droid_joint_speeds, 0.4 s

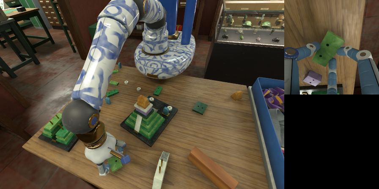R joints -6 64 -7 60 8 56 35, 664 28 841, -1 0 -100, 80 -60 -1, 33, tips 0 -36 147, 14 12 144, -16 12 144. Torso joints 571. Base. Camera 777 231 1318, -65 -31 -69, -37 93 -7

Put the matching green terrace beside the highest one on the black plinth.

[0.38, -0.26, 0.29, 0.26, -0.34, -0.03, -1.49, 0.87, 0.000, 0.000, 0.000, 0.005, -0.001, 0.000, -0.004, -0.002, 0.003, 0.000, 0.000, 0.000, 0.000]
